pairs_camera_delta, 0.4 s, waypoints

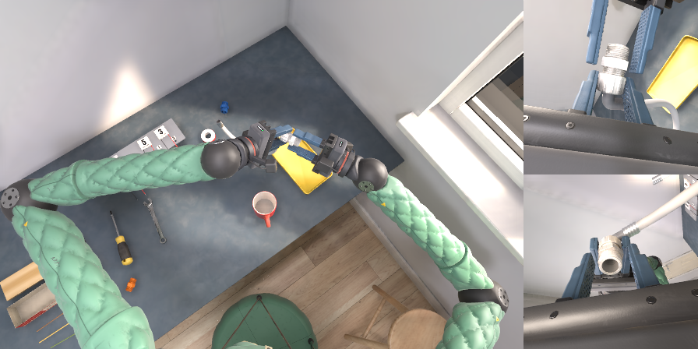R 88 -88 838, -89 -43 10, -18 57 80, 44. L 60 -103 842, 72 -33 60, -26 68 69, 32. Base. Camera 1125, 0 -30 -96

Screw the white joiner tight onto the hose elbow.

R: position x=+0 y=+0 z=+1 rotation rx=+45.2 ry=+22.0 rz=-5.2 | L: position x=+0 y=+0 z=+0 rotation rx=-5.6 ry=-2.7 rz=+0.4 grip=-32 | base forward=+0 left=+0 turn_left=+0.0
